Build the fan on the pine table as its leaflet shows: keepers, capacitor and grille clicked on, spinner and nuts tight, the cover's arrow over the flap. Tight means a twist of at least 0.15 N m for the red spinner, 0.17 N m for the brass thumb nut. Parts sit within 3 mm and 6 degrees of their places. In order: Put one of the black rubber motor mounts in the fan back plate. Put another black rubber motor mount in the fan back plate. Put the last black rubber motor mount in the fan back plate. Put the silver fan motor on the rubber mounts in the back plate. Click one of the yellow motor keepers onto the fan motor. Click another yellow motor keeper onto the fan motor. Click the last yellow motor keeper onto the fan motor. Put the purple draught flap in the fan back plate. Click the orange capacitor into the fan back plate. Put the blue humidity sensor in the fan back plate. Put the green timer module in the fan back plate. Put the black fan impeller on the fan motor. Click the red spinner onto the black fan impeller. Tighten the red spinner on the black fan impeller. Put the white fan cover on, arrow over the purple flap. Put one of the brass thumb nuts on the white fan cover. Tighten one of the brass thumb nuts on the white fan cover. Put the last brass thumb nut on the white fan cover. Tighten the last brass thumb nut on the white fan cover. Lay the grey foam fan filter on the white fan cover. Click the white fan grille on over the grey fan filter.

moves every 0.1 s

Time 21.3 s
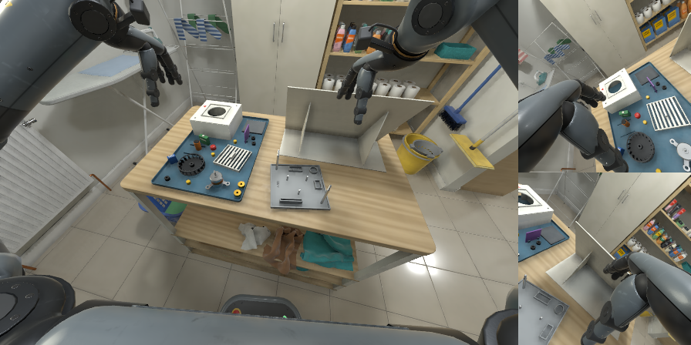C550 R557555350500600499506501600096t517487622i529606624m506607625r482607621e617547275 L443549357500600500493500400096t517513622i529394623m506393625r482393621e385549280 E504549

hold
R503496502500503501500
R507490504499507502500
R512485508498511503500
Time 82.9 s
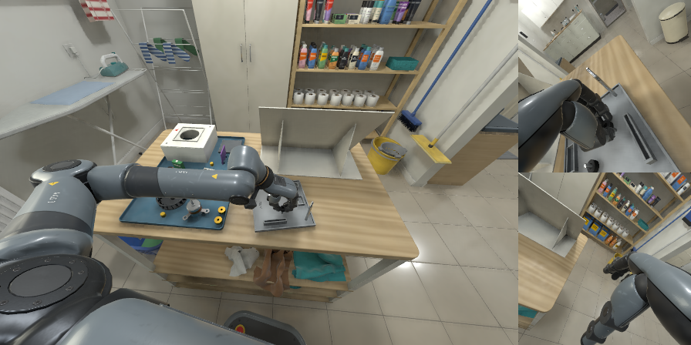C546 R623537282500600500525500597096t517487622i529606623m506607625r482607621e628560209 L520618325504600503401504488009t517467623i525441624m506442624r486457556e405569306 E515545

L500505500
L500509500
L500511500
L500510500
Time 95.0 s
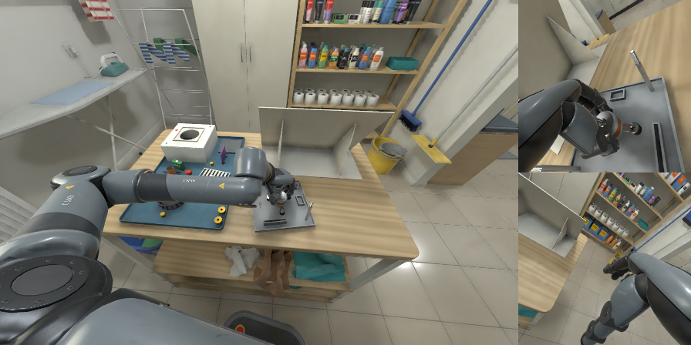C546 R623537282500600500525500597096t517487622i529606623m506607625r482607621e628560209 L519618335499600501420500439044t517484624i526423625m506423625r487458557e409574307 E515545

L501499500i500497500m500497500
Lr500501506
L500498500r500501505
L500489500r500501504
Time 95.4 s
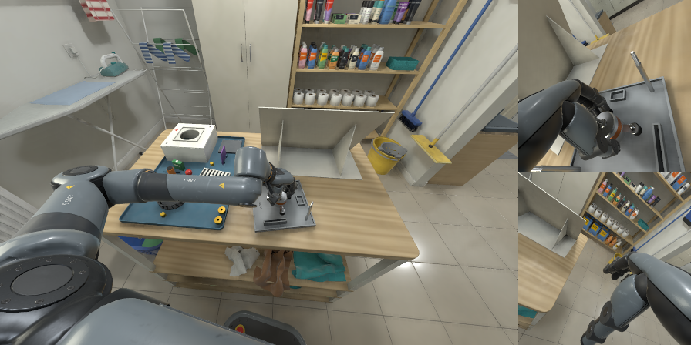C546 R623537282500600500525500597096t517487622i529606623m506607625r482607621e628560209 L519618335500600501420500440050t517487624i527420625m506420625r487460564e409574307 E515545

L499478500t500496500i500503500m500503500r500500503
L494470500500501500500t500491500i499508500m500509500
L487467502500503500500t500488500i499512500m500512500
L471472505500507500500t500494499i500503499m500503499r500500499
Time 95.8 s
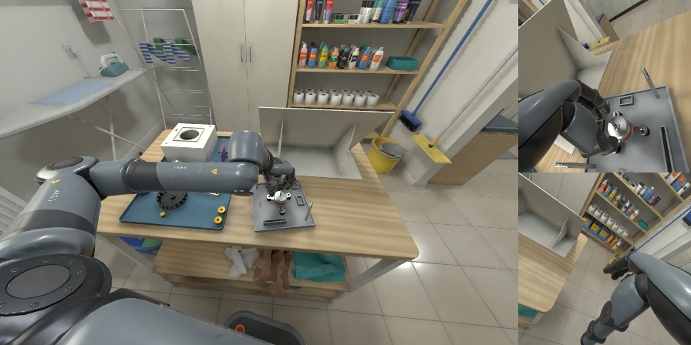C546 R623537282500600500525500597096t517487622i529606623m506607625r482607621e628560209 L516606336500600501419500441036t517480624i526427625m506428625r487460567e406567307 E515545

L455481507499510500500t500500499i500501500m500502500r500500501
L446490505499512500500t500497500i500503500m500503500r500500501
L444495503500512500500t501493499i500505500m500506499r500500499e463455455
L445500501500512501500t500500501i500501500m500502500r500500499
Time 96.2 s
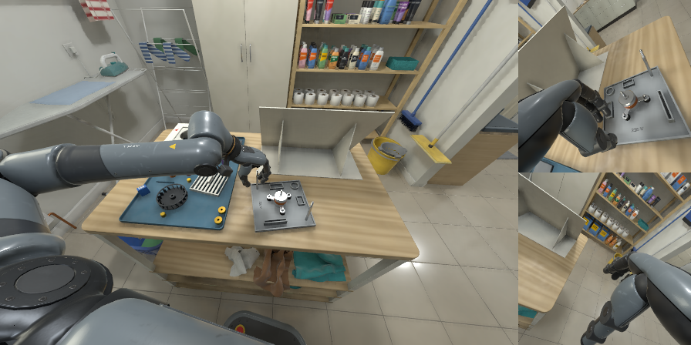C546 R623537282500600500525500597096t517487622i529606623m506607625r482607621e628560209 L498601338500600501412500453030t517477623i526430625m506431625r487460567e390550291 E515545

L445502499499511501500t500499500i500501500m500501500
L446503498499511500500t500492498i500505499m500505499r500500499
L445504496499511500500t500499500i500501500m500500501r500500501
L444506495499511501500t500495499i500502499m500502499r500499500
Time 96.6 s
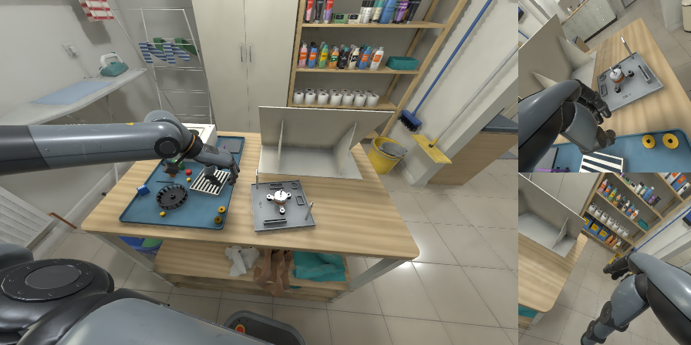C546 R623536282500600500525500597096t517487622i529606623m506607625r482607621e628559209 L471601337500600501404500471018t517470622i525435624m506435624r487460566e384530272 E515545

L445506493499511501500t500504502i500498501m500497501r500500501
L446506491499512500500t500503501m500498500
L446506489499512500500
L446506488499511500500
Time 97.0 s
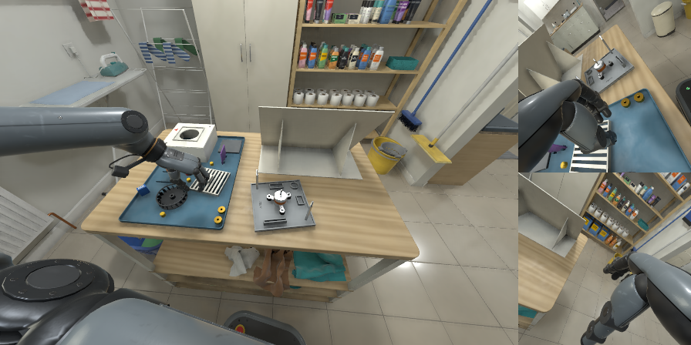C546 R623536282500600500525500597096t517487622i529606623m506607625r482607621e628559209 L447604333500600501401500487024t517473624i525432625m506433625r487460567e386519261 E515545

L446508486499511500500
L449509484499511501500
L454509483499511501500
L465509485499508501500
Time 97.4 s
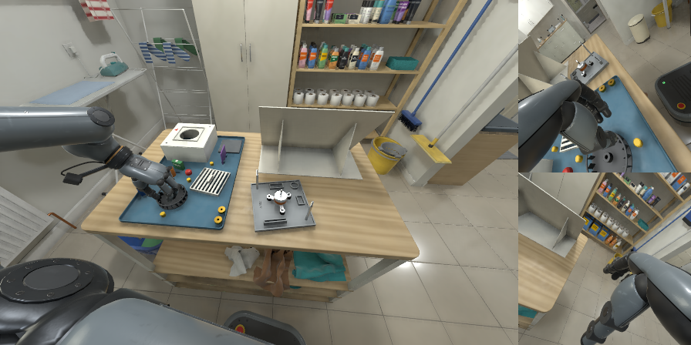C546 R623536282500600500525500597096t517487622i529606623m506607625r482607621e628559209 L428607327500600501400500502025t517474624i525433625m506432625r487460567e388516255 E515545

L476508489499506501500
L487506494
hold
L500501500
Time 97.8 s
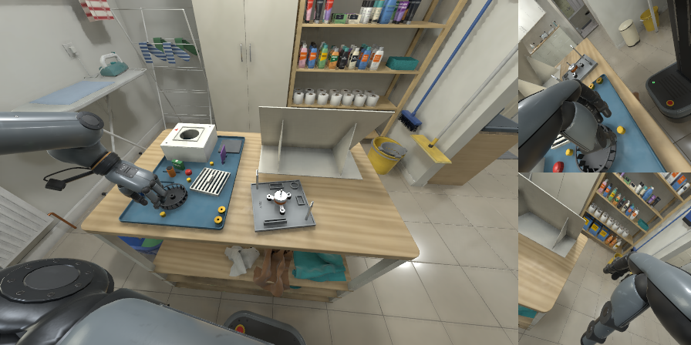C546 R623536282500600500525500597096t517487622i529606623m506607625r482607621e628559209 L419609323500600500400500509025t517474624i525433625m506432625r487460567e388515255 E515545

hold
L501501500
L503508499
L505517499
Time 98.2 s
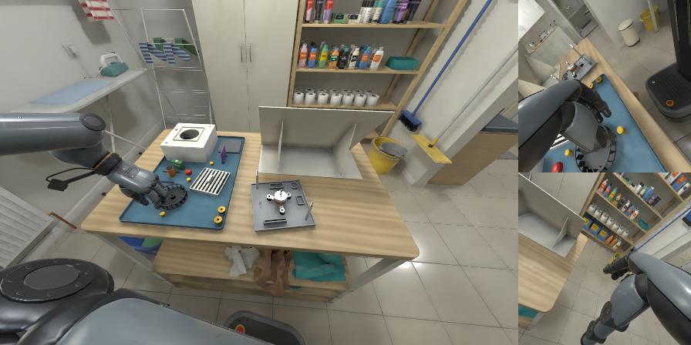C546 R623536282500600500525500597096t517487622i529606623m506607625r482607621e628559209 L420611323500600500400500509025t517474624i525433625m506432625r487460567e387516255 E515545

L505521500
L504522500
L501520499
L500517499
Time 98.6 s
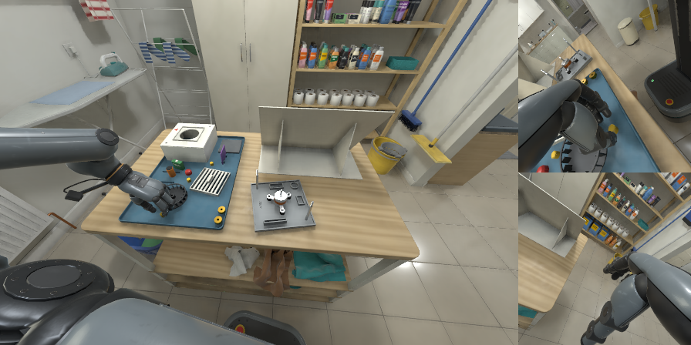C546 R623536282500600500525500597096t517487622i529606623m506607625r482607621e628559209 L422620323500600500400500509025t517474624i525433625m506432625r487460567e386519259 E515545

L500513500
L500510500
L500505500
hold
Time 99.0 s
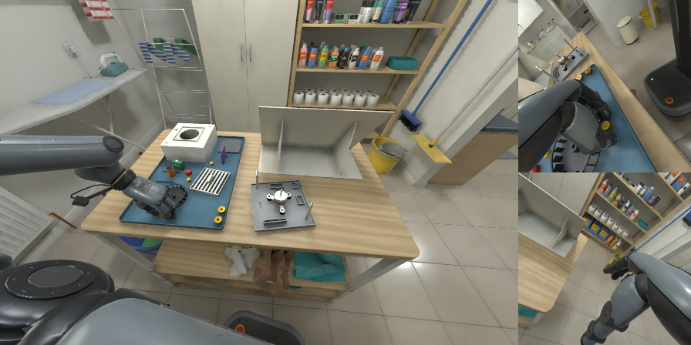C546 R623536282500600500525500597096t517487622i529606623m506607625r482607621e628559209 L422624323500600500400500509025t517474624i525433625m506432625r487460567e385521261 E515545

Lt500496500i500504500m500503500
Lt500494500i499506500m500505500
Lt500494500i499506500m500505500
Lt500495500i499507500m500505500
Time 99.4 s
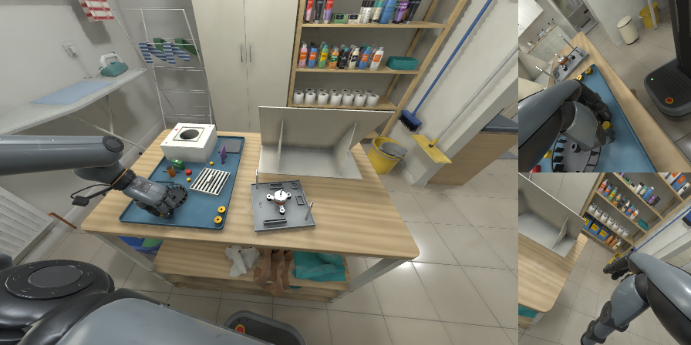C546 R623536282500600500525500597096t517487622i529606623m506607625r482607621e628559209 L422624323500600500400500509015t517469624i525438625m506437625r487460567e385521261 E515545

Lt500495500i499507500m500505500
Lt500495500i499507499m500505500
L499501500t500495500i499508499m500505500
Lt500500499i500502499m500503500
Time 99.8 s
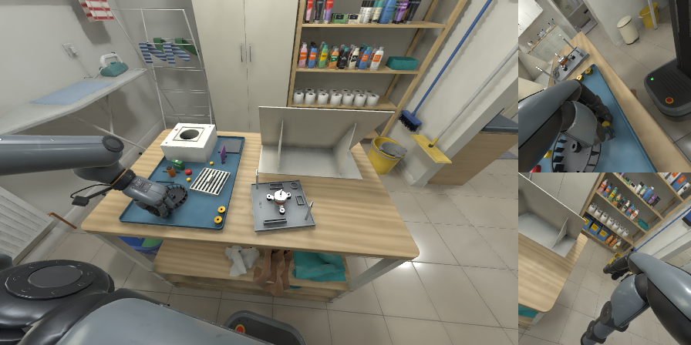C546 R623536282500600500525500597096t517487622i529606623m506607625r482607621e628559209 L422624323500600500400500509008t517466624i524443626m506442625r487460567e385521261 E515545

Lt501489497i499507498m500504498r500500499
Lt502479492i499511495m500508495r500500497
Lt504471488i499514494m500511494
Lt504473489i499514494r500500497
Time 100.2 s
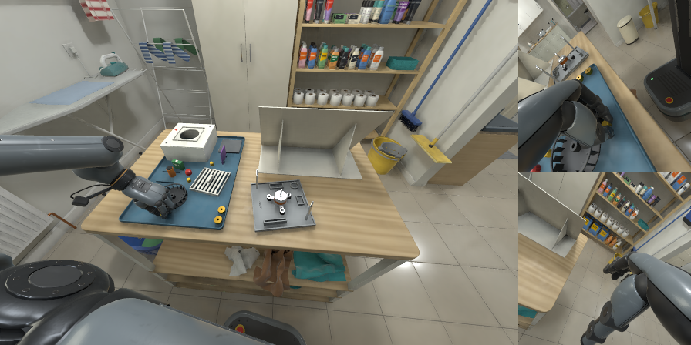C546 R623536282500600500525500597096t517487622i529606623m506607625r482607621e628559209 L422624323500600500400500509004t516464623i524444625m506443624r487460564e385521261 E515545

Li499515494r500500497
Lr500500497
Lr500500497
L500499500
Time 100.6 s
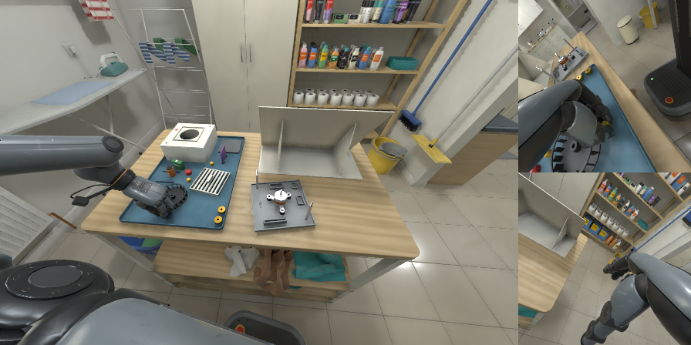C546 R623536282500600500525500597096t517487622i529606623m506607625r482607621e628559209 L422624323500600500400500509004t516464623i524444625m506442624r487460561e385521261 E515545

L500491500m500512494r500500497
L503482500500501499500
L515482500500505500500
L529486500500510500500r500499499
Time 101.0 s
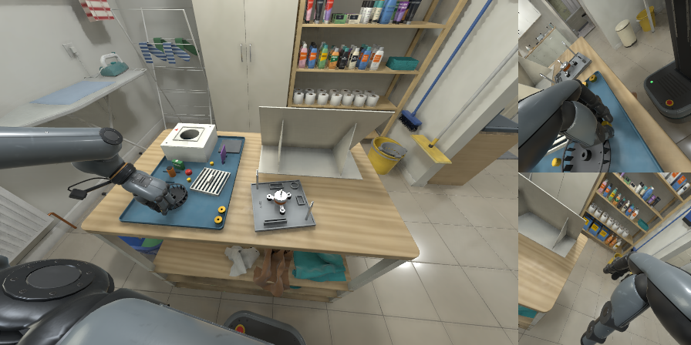C546 R623536282500600500525500597096t517487622i529606623m506607625r482607621e628559209 L424619323500600500401500512004t516464623i524444625m506443624r487460558e386520260 E515545

L541490501500512500500
L548492502500512500500
R500500500 L551493501500511500500r500499499
L551493500500509500500
